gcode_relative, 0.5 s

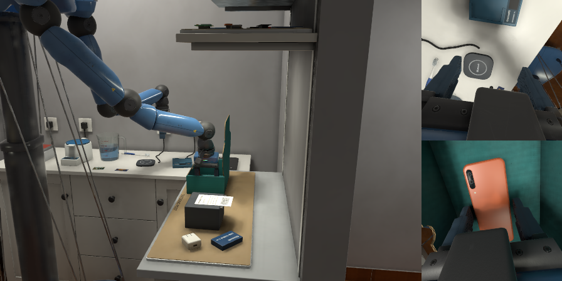R 586 18 30, 3 17 -98, 98 -19 0, 66. L 375 503 114, 0 0 -100, 0 -100 0, 94. Base. Camera 522 -1387 562, 5 97 -25, 100 -6 0

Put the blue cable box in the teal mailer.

T1 G91 G1 X0.5 Y0.2 Z19.8
